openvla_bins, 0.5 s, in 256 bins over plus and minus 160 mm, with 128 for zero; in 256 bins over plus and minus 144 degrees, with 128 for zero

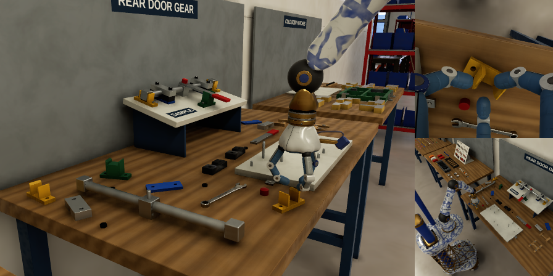R 205 112 829, -1 96 26, -77 16 -61, 30, tips 0 -23 133, 20 11 132, -20 11 132. Base. Camera 376, 0 -96 -26

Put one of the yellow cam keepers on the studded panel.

125 140 135 128 129 128 54 128 128 128 128 128 128 128 128 128 128 128 128
